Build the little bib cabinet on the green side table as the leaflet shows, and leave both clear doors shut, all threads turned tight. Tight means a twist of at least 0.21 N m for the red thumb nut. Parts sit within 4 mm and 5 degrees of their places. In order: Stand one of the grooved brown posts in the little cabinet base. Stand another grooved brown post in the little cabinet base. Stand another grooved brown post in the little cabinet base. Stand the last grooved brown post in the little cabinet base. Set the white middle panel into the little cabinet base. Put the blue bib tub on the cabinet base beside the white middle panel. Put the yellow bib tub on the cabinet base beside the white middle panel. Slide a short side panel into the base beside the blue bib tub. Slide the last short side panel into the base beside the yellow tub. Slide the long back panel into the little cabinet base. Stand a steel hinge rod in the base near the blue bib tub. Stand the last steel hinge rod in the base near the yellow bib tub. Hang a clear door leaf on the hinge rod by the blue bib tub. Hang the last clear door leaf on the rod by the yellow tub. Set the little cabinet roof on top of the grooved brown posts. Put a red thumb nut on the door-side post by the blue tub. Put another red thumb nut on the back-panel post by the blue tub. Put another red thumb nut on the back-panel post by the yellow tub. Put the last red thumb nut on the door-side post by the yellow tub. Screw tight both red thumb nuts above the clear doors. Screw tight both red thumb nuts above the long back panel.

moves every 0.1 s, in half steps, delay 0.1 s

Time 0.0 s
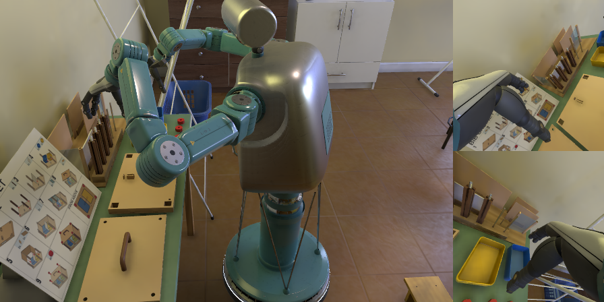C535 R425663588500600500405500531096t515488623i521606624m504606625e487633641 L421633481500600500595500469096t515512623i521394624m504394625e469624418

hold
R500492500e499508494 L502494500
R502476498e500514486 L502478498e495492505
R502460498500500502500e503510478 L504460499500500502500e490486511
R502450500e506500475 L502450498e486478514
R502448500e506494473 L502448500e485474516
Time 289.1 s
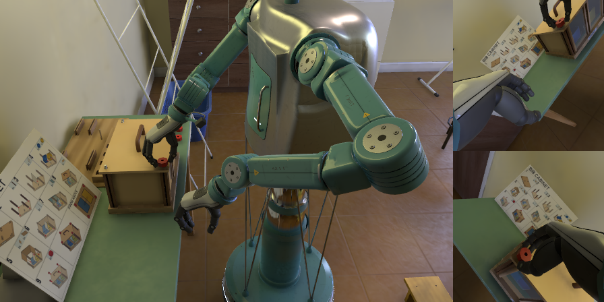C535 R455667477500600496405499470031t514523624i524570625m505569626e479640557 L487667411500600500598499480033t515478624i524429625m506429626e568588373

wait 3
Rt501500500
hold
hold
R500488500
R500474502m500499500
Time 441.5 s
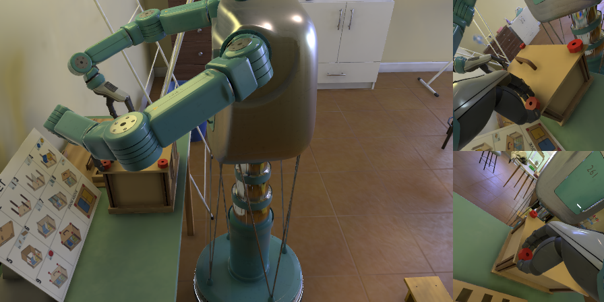C535 R408669542500600501599500484027t515526624i524567626m507569626e435602585 L413668475500600500476500403028t515475624i524432625m506431625e457606409

Rt500506499i499496499m500495498 L500500500t500498500i500501500m500499500
R500500500500528500500t501509498i499494498m500492498 L500500500498528500500t500493498i499502499m500501499e482494522
R500500500500570500500t501506498i499495498m500494498 L500502498498572500500t501487497i499504499m500503499
R498500502498598500500t501508498 L500500502500602500500t501490498
R498500502498608502500t500509498i499495499m499494498e533504602 L499500504500612500500t500491498i500504499m500504499
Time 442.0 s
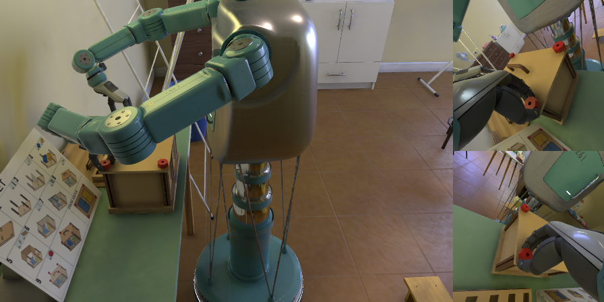C535 R409669542500600501588500453024t516527624i524565625m507568625e436603590 L413668475500600500446500416024t516472624i523434625m506433624e453605414

R498500502500610502500t500510498 L499500504500612500500t499490498i500504499
R498500502500608500500m499493498 L500500502500612500500t498488497i500506498m500505498e461482597
R498500502498604500500i499494498 L500500502498608500500i499505499m500505499
R497500504500598502500i499493498 L502498502498602500500
R496500501500582502500t500506499i499496499m500495499e527474547 L502498502498586500500t499492498i499503499m500503499
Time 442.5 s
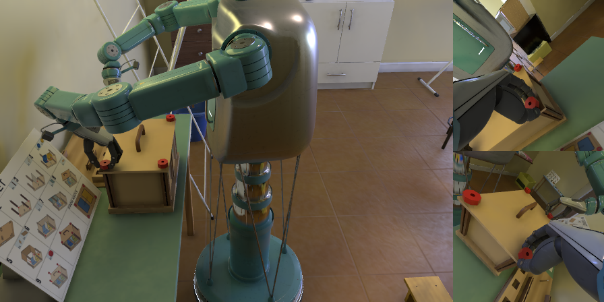C535 R409669542501600501511501401024t516529624i524566625m506568625e447602615 L413668475500600500400500500023t517473624i524435625m507434625e443603438

R496498501498550502500t500501500i500499500m500499500 L500500502500552500500t500498500i500501500m500501500
R496498501498522502500t499500500i500501500m500501500 L500500502500522500500t500501500i501499500m500499500
Rt499499500i500502500m500502500 Lt500501500i500499500m500498500
R496500501500490500500t499498500i500502500m500502500 L500500502498492500500t499502500i500498500m500497500
R498502502502458500500t500498500i500503500m500503500 L500500502498458500500t499502500i500497500m500497500
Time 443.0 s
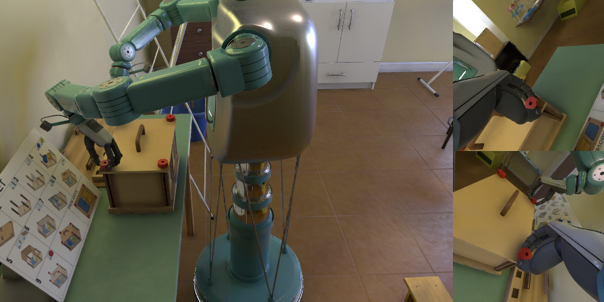C535 R408668542500600500482500402028t516526624i524569626m506570626e450599621 L413668475500600500405500530027t518475624i524433625m507432625e441602444

R500502502502428500500t500494500i499507500m500506500 L500500500500428500500t499506500i500493500m500495500e507506467
R500500498500412500500t500494500i499507500m500504500 L500502498500412500500t499505500i500492500m500495500
R501498496498408500500t499495500i500504500 L500500498500408500500t499504500i500495500
R500500498500406500500 L500500498500406500500t499502500
R500502500500404500500i500499500e459498415 L500500498500406500500e531506418
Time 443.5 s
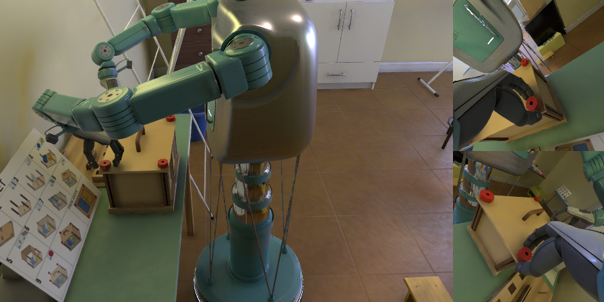C535 R408669542500600500547500412040t516520624i524576626m506575626e444603611 L413668475500600499407500464040t516480624i524425625m507426625e444604435

R500500500500404500500t500499500 L500500500502406500500t499501500
R500500500502406500500t500502500i500497500m500497500 L500500500502406500500t499498500i500503500m500502500
R500500500502406502500t500505499m500497499 L500500500500406500500t500496500i500502500m500501500
R500500502502412502500t500502500 L500500498500414500500t500498500m500502500e548494428
R500500502502444500500 L500498500502446500500t500497500i500502500
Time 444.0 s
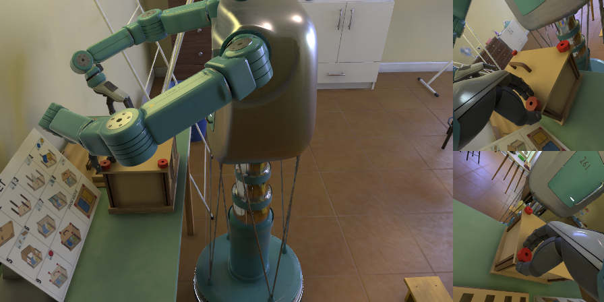C535 R409669542500600499598499478036t515522624i524573626m506572625e436603588 L413668475500600499467499406036t515478624i524427625m507427625e454606413

R498500502502478500500 L502500500502480500500t500501500i500501500
hold
L500500500500500500500
L500500500
hold
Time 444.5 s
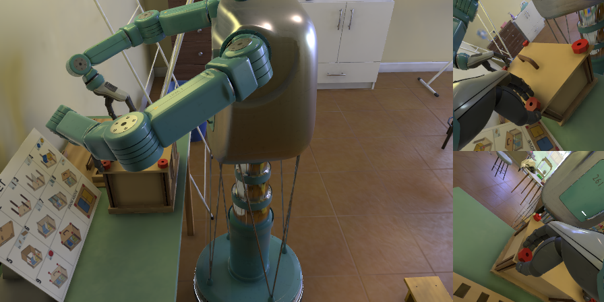C535 R408668542500600500600499495036t515522624i524573626m506572625e434602582 L413668475500600500483500401036t515479624i524428625m507428625e458605407

R500500500500504500500 L500502500500498500500
R500500500500516500500 L500502498500490500500
R500500500500528500500t500502500i500496500m500498501e505496523 L500502498500484500500t500497500i500502500m500502500
R500500500500526500500t500504500i500494500m500496501 Lt500495500i500505500m500504500
R500500500500514500500t500504500i500494500m500495500 L500500500500500500500m500504500
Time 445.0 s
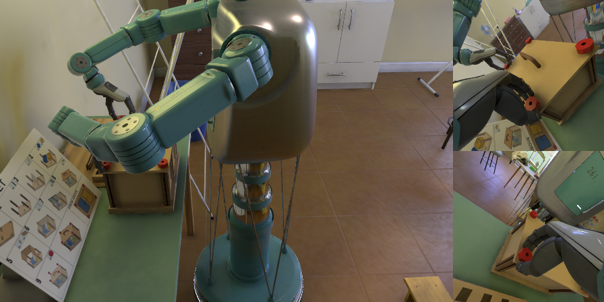C535 R408668542500600500598500481032t515523624i524569626m506570626e435602585 L413668475500600500490500400032t515477624i524430625m507430625e459605406

R500502500500506500500t500504500i500495500m500495500 Lt500496500i500505500m500504500
Rt500502500i500498500m500499500 L500500500500502500500t500499500i499500500m499500500
Rt500503499i499497499m500497499 Lt500495499i499502500m500501500
R500500500500506500500t500508498i499495498m500495498 L500500500500508500500t500493498i499502499m500502499
R500500500500542500500t501512497i499493498m500493497 L498500500500540500500t500495499m500502499
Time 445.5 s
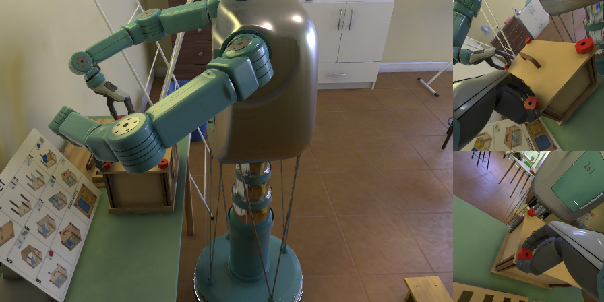C535 R408669542500600500597500478026t515526624i524566626m506568626e435602586 L413668475500600500488500401026t515474624i523433626m506432625e459605406

R498500500500580500500 L498500500500576500500t500495499i500504499m500504499
R498500502500600500500t501512497m500493497e528502593 L500500502500594500500t500494499i500504499
R498500502500606500500i499493498 L500500502500600500500t499493498i500504499m500504499
R498500502500606500500 L500500500498600500500t499491498i500504499m500504499e452486590
R498500502500604502500m499492498 L500500502498598500500t499490497i500504499m500505498
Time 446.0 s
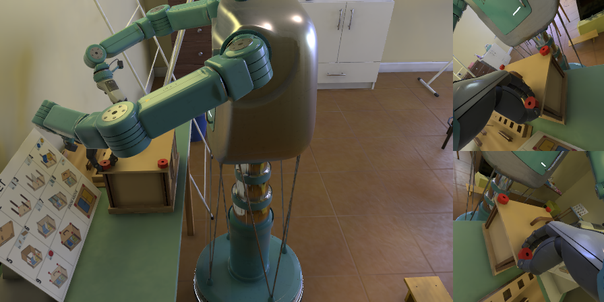C535 R409669542500600501555501416024t515528624i524565625m507568625e441603604 L413669475500600501425500434024t516473624i524434625m506433625e450606421

R497500504500600502500e543480576 L500500502498594500500t499488497i499505499
R497500504498594502500 L500500502498590500500m500505498
R497498504498566502500 L500498502500592500500
R498498502498530500500t500509498i499494499m500493498 L500498502500596500500t499489498i500504500e486484548
R496500501500510500500t500504499i499497499m500497499 L500500500498572500500t500495499i500502500m500502500
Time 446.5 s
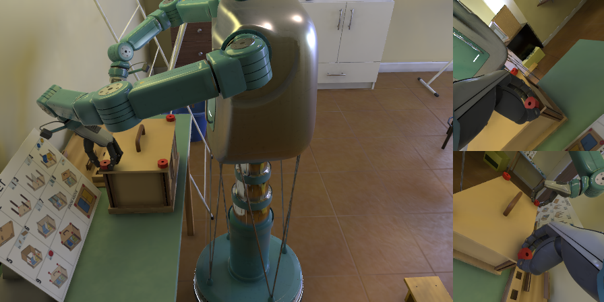C535 R409669542501600500483500402024t516528624i524565625m506567625e450599621 L413669475500600501402500521023t516473624i524435625m506434625e442602443

R498500502500504500500t500500499i500501500m500501500 L502498500498536502500t500501500i500500499m500499500
R498500502500504502500t500499500 L502500500500512502500i500499500
Rt500499500i500502500m500502500 L500500500t499501500i500498500m500498500
R498500502502476500500t500498500i500502500m500502500 L500500500500476500500t499501500i500497500m500497500
R498500502502440500500t500497500i500504500m500504500 L500500500500442500500t499503500i500496500m500496500
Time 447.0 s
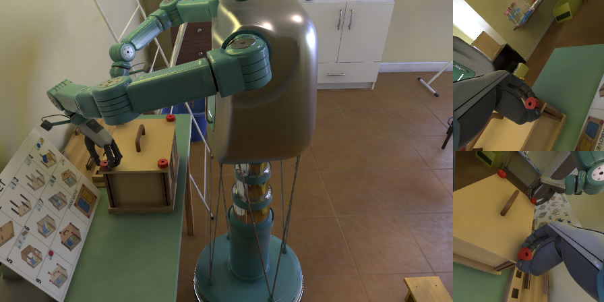C535 R409669542500600500481500402028t516526624i525568626m506570626e451599622 L413668475500600500406500535027t517475624i524434625m506432625e441601444

R500500500500418500500t499494501i499507500m500505500 L498502498500418500500t499506500i500493500m500495500
R500500498500410500500i499507500e463514440 L498500498500410500500m500495501e514508450
R500500498500406500500i499504500 L500500500500406500500i500496500
R500500498500404500500t500498500 L500500500500406500500t499501500m500498500
R500500500500404500500i500499500e461500411 L500500498500406500500e533508418
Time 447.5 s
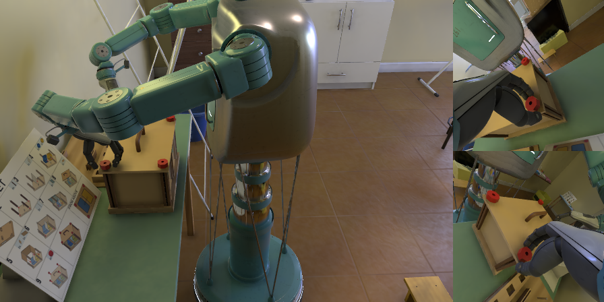C535 R408669542500600500555500416041t515520625i524576626m506575626e443602609 L413669475500600499408499460040t516481624i524426625m506426626e444604433

R500500500500406500500 L500500498500406500500
R500500500502406500500t500503500m500499500 L500500500502406500500t500497500m500501500
R500502500502406500500t500507499i500498499m500497499 L500500500502406500500t500493499i500502500m500503500e549500421
R500500500502426500500t500502500i500497500 L500498500502428500500t500499500i500500501m500500501
R500500502502462502500t500504499m500497499 L502498500502464500500t500495499i500503500m500502500
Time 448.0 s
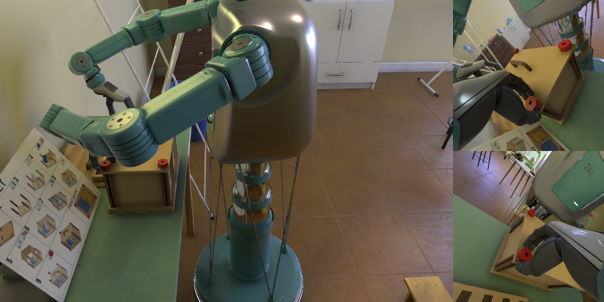C535 R409669542501600499599499486036t515523624i524574625m506573625e435603586 L413669475500600499469499405035t515477624i524427625m506427625e455606412

Rt500498500m500500501 Lt500502500i500501500m500501500
hold
R498500500m500501500 L500502500
hold
hold
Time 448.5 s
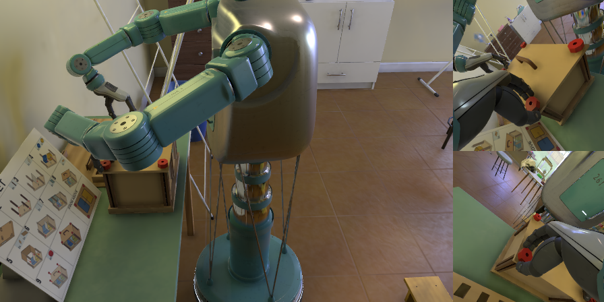C535 R408668542500600500600500495036t515522624i524572626m506573625e434602582 L413668475500600500478500402035t515478624i524428625m506428625e458605408

L500502500
hold
hold
hold
R500500500500514500500 L500500500500490500500
R500502500500524500500t500502500i500497500m500498500e501496516 L500500498500482500500t500498500i500503500m500503500
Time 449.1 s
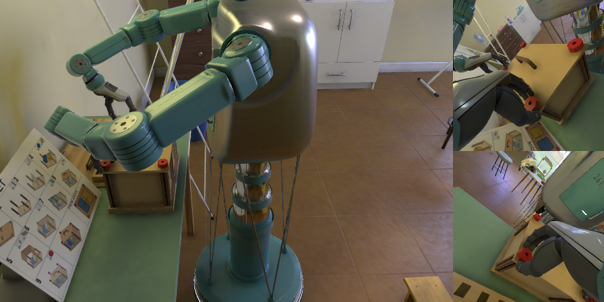C535 R408668542500600500600500494036t515522624i524572626m506573625e435602583 L413669475500600500479500402035t515478624i524428625m506428625e458605408

R500502500500522500500t500505500i500494500m500496500 Lt500496500i500505500m500505500
R500500498500512500500m500496500 L500500500500498500500i500505500m500505500
Rt500504500i500495500m500496500 L500502500500502500500t500497500i500505500m500505500
R500500500500502500500t500503500i500499499m500496500 Lt500497500
Ri500497499m500499499 L500500500t500499500i500501500m500501500
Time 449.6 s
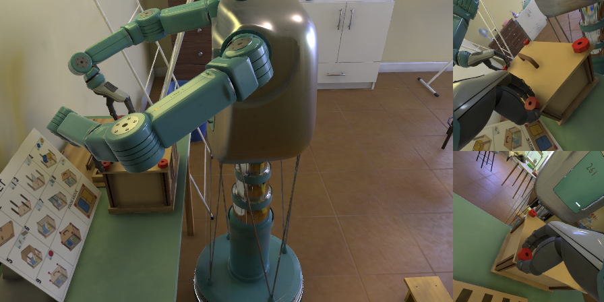C535 R408669542500600500598500481027t515526624i524567626m506569625e435602585 L413669475500600500485500401027t515475624i524433625m506433625e459605407

R498500500500506500500t500506499i499496499m500498499 L500500500500508500500t500494499i499502499m500502499
R498500500500540500500t501508498i499495499m500497499 L500500500498540500500t501489498i499504499m500505498
R500500500500576500500 L498502500498574500500t501488497i499505498
R500500502500596500500t501508498i499494499m500495499e526504591 L498500502500592500500t500490498i499506499m500506498
R500500502500600500500t501509498i499493499 L500500502500596500500t499492498i500505499
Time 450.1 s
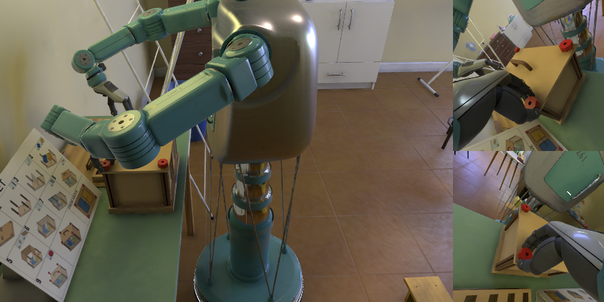C535 R408669542500600501589500454025t515527624i524567625m507568625e437603592 L413669474500600499458499409024t516473624i524434625m506434625e455606413

R500500502500600500500t502510497i499492498m500494498 L500500500500598500500t499491498i499506499e454488586
R498500502498598500500t502511497i499492498m499493498e541492585 L500500500500598500500t499489497m500506498
R498500502498598502500 L500500500498596500500t499488497
R498500502500594502500 L500500502498596500500
R498498502498560502500i498492498 L500500502500596500500m500506498
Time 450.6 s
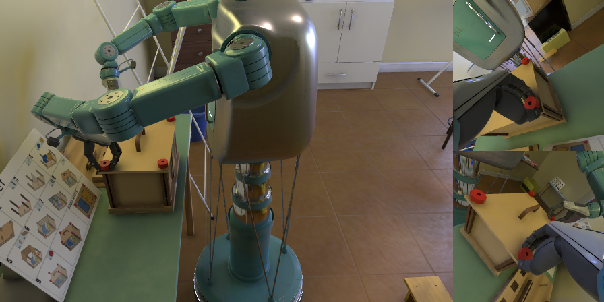C535 R409669542500600501511501401024t515528624i525566626m506567625e448600618 L413669474500600500401500483024t516473624i523435625m506434625e443604438

Rt502508498i499494498m500496498 L500500500500590500500t499491498i500504499m500505499e487484543
R496500501500506500500t501503500i499498500m500499500 L500500500498560500500t500497500i500502500m500502500
R498500502502506500500t500499500i500501500m500501500 L500500500498528502500t500501500i500499500m500499500
Rt500499500i500501500m500502500 Lt500501500i500499500
R498500502500496500500t500498500i500501500m500502500 L500500500500496500500t500502500i500498500m500498500
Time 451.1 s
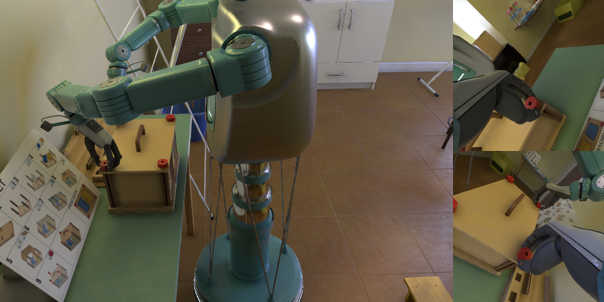C535 R409669542501600500491500400026t514527624i525568626m506568625e450600620 L413669475500600500407500536025t516474624i524434626m506434626e441601444

R498502502500462500500t500498500i500502500m500503500 L500500500500462500500t500502500i500497500m500497500
R500502500500426500500t500494500i499507499m500506500e471512455 L500500500500426500500t500506500i500493500m500494500
R500500498500408500500t501494500i499507499m500505500 L498502498502408500500t499505500i500493500m500494500
R498498498500406500500t501495500i499505499 L498502498502406500500m500495500
R500500498500406500500i500501500 L500500500500406500500e523508431
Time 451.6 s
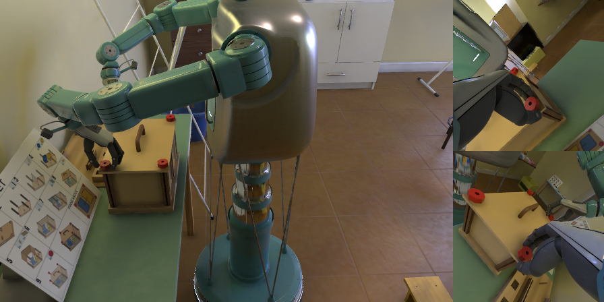C535 R408669542500600500533500406037t514522624i524574625m506574625e445602612 L413669475500600500400500494037t516480624i524427626m506428626e443604438

R502500498500406500500i500499500 L500500500500406500500
R500500500500404502500e467492410 L500500500500406500500
R498500500502404502500t500502500i500498500m501498500 L502500498500406500500t500498500i500501500m500501500
R498500500502406500500i499500500m501499500 L500500500502406500500t500494499i500503499m500503499e549502417
R500500500502412500500t500506499i499498500m500497499 L500500500502412500500t500490499i500505499m500505499
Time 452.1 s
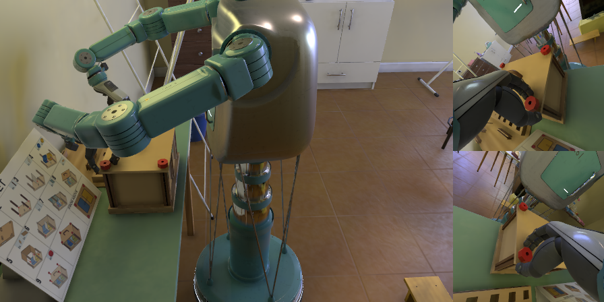C535 R408669542500600499593499464040t515520624i524575625m506574625e436602590 L413669475500600499440499420040t516481624i524426626m506425626e451606418

R500500500502444502500t500499500i500500501m500499500 L502500500502444500500t499500500i500501500m500501500
R500500502502478502500t500504500i500498500m500498500
Rt500498501m500500501 Lt500505501
Rt500502500i500497499m500499500
Ri500498500m500498500 Lt500498500i500503500m500503500
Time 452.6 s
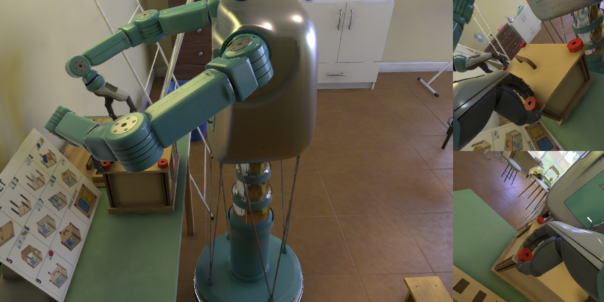C535 R408669542500600500600500506035t515523624i523573625m506572625e434601580 L413669475500600500478500402036t515478624i524428625m506428625e458606408

R500500498500504500500t500504500i500496500m500495500 L500500500500504500500t500494500i500505500m500505500
R500500500500506500500m500495500 Li500505500m500505500
Rt500503500i500496500m500495500 L500500500500504500500t500495500i500505500m500505500
Rt500503500i500496500m500500499 Lt500497499i500502499m500502499
Rt500499500i500501500m500499499 Lt501492498i499503499m500503499
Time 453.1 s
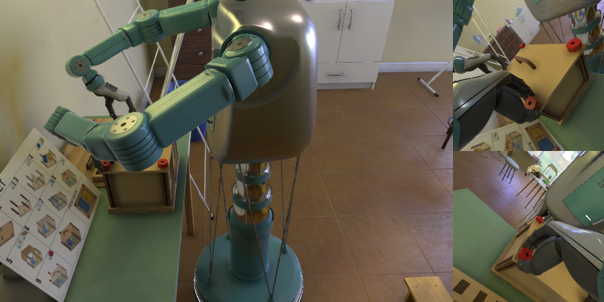C535 R408669542500600500600500504027t515526624i523568625m506568626e434601581 L413669475500600500476500403026t515474625i524433626m506432626e458606409

R498502500500504500500t500505499i500499500m500496499 L498500500500506500500t501487496i499505498m500505497
R498500500500514500500t501509498i500497499m500493499 L498500500500534500500t501488497i499505499m500506498
R500500500500524500500t501506499i500498500m500495499 L500500500500564500500t500492498i500504499m500505498
R500500500500518500500i500498499 L500498502498580500500m500505499e455494568
R500500500500508500500t501505499 L500498502498580500500t499495499i500503499m500503499
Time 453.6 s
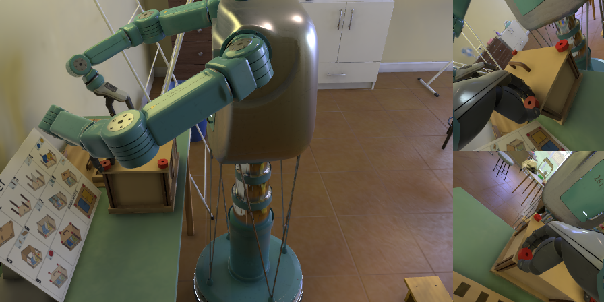C535 R408669542500600500600500492026t515527624i524568625m507569626e435602583 L413669474500600500447500415024t516472624i524433625m507433625e451606418

R500500500500504500500t500502500i500499500m500498500 L500498500500554500500t500498500i500501500m500501500
R500500500500506500500t500499500i500501500m500501500 L500500500500524500500t500500499i500499500m500499500
Rt500499500i500502500m500501500 Lt500501500i500498500m500498500
R500502500500500500500t501498500i500502500m500502500 L500500500498496500500t500501500i499497500m500498500
R500502500500490500500t501498500i500503500m500502500 L500500500500466500500t500502500i499497500m500497500
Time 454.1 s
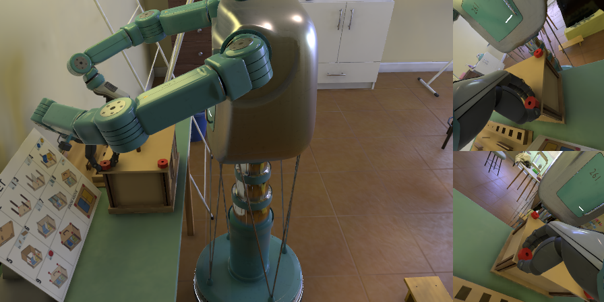C535 R408669542500600500599500488028t514526624i524569625m507570626e435602584 L413669475500600500422500437027t516474624i524433625m507431625e448606424

R500500500500482500500t500494500i500505500m500506500e496492485 L500500500500434500500t500505500i500495500m500495500e532500440
Rt500494500m500504499 L500500498500416500500t499506500i500495500
R500498500500496500500 L500500498500414500500t499502500i500499500m500499500
L500500500500414500500t499500500m500501500
L500498502502420500500e541488444
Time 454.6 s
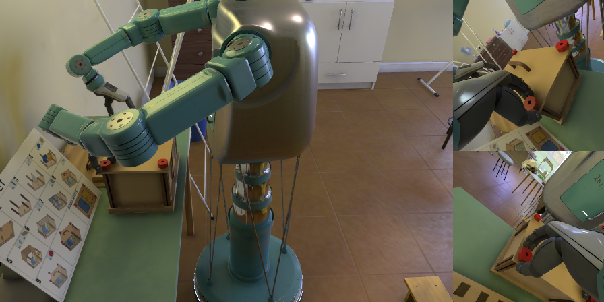C535 R408669542500600500600500497039t515520624i524574625m507575625e434601582 L413669474500600499467499405037t516479624i524427625m507426625e456606411

L502498500502450500500
L502500500502480500500
Lt500501500
hold
Rt500503500i500498500m499497500 Lt500498500i500501500m500503500
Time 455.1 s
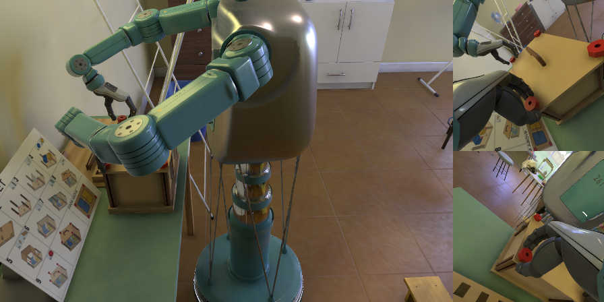C535 R408669542500600500600500497040t515519624i524574625m507575625e434601582 L413669475500600500506500400035t515478624i523428625m507428625e462604403

Rt500506500i500493500m499492500 Lt500496500i500503500m500505500
Ri500491500m500490500 Lt500496500
Rt500504500i500496500m500495500 Lt500496500i500503500m500505500
Rt500504500i500496500m500501500 Lt500497500i500503500m499500500
Lt500497500i500503500m500499500
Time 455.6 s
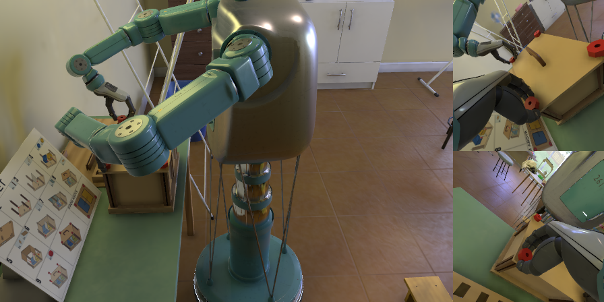C535 R408669542500600500600500497028t515525624i524567625m506568626e434601582 L413669475500600500506500400028t515475624i523431625m507432625e462604403

Rt501507498i499497499m500494498 Lt500501500i500499500m500501499
Rt502515496i498493498m500489497 Lt500491498i500503499m500506498
Rt502519494i498490497m500487496 Lt501483495i499507498m500510497
Rt501515496i499492498m500491497 Lt501482495
R498500498500504500500t502517495i499492498m499490497 L500500500500506500500i499507498m500509497
R498500500500530500500t502519494i499491498m499489496 L498500500500534500500t501483495m499510497
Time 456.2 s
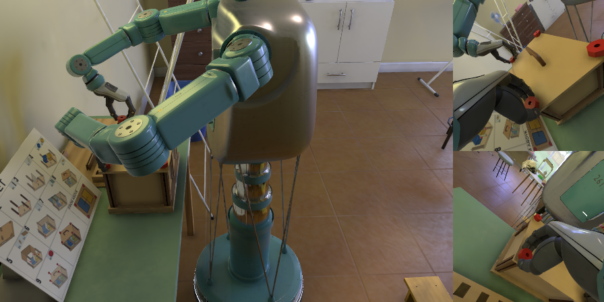C535 R408669542500600500600500497023t515528624i524565625m507568625e434601582 L413669475500600500505500400024t516472624i523433625m506433625e462604403

R500500500500558500500t501516495i499493498m499490497 L498500500500562500500i499508498
R500500500500572500500t501517495i498492498e513504563 L500500502500576500500t501483495
R498500500500574500500t502518494m500489496 L500500500500578500500t500482494
R498500500500570500500t502517495 L500500500500572500500t500479493i499509498m500511496
R498500500500564500500t503515495m500489496 L500500500498564500500t500477492m500512495
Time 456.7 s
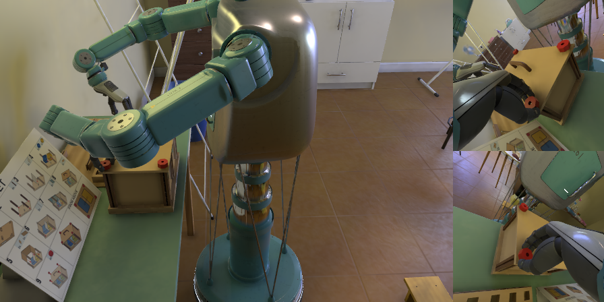C535 R409669542501600501584500446023t514529624i524565625m506568626e438603597 L413669475500600501450501414023t517472624i523434624m505434625e452607417

R498500500500560502500e522496556 L500498502498558500500t499480494i499508498m501511496e467488554
R496500499498554502500t503514496i499493498m499490497 L500498500498554500500t499478493i499509498
R496500499498534502500 L500500500500534500500t498479493i499508498
Lt498481494i499507498m500510496
Rm500490496 Lt497483495i499506498m500508497
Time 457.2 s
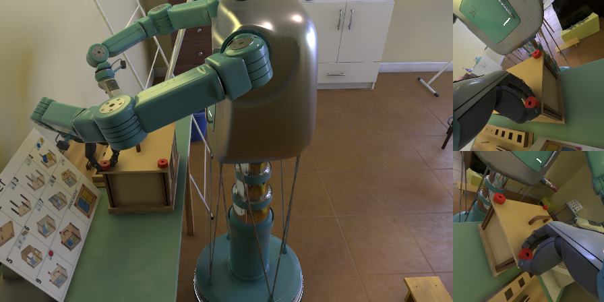C535 R409669542501600500555499417023t514529623i525565625m506568626e442603607 L413669475500600500419501442022t518472624i523435625m506434625e447605426

R494500499500502500500 Lt497485495i499505498
Lt496486496i500504499m500507498
hold
R496500499500504502500 L500500500500506500500t497484495i499505499m500508497
R496500499502524502500 L500500500500524500500t497484495i499505499
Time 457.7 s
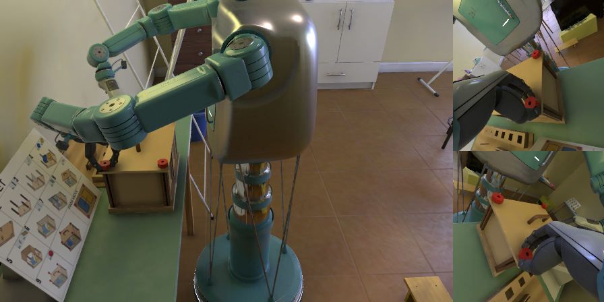C535 R409669542501600500554499416023t514529623i525565625m506568625e442603607 L413669475500600500419500442023t517472624i524434625m506434625e447605427

R496500499502544502500 L500500500500544500500
R496500499500548502500 L500500500500548500500
R494500499498544502500t506514496e517490533 L500500502498544500500
R494500499500542500500 L500500502500540500500
R498500502500540500500i497491497m499492498 L500500500500540500500t494484495
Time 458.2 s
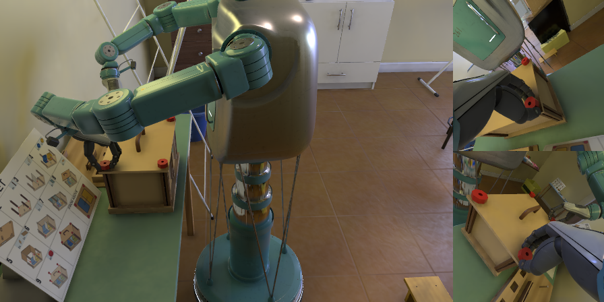C535 R409669542500600500526500403023t513528623i525566625m506567625e446602614 L413669474500600500404500470022t518472624i523435625m506434625e444604434

R498500502500540502500 L502500500500540500500
R498500502500536502500 L500500500500536500500
R498500502500524500500t508515496 L500500502500522500500
Lt492484495
hold
